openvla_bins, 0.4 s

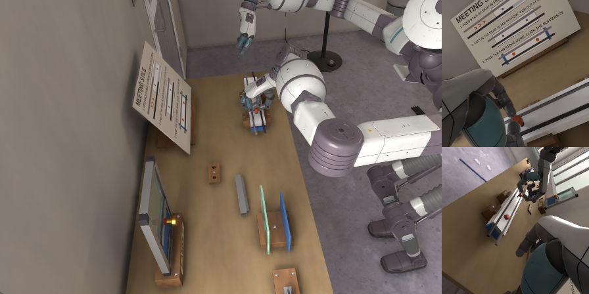R 82 -431 1644, -35 67 66, 2 71 -71, 47, tips 22 12 153, 22 104 155, 9 55 93. L 141 -140 1426, 10 69 71, 98 -18 4, 1, tips 24 -44 133, 27 -75 136, 9 -56 79. Base. Camera 1024, -10 -69 -71

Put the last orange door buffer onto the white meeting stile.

128 128 128 128 128 128 101 128 128 128 128 128 128 128 128 128 128 132 132 128 128 128 0 128 128 128 128 128 128 128 128 128 128 128 128
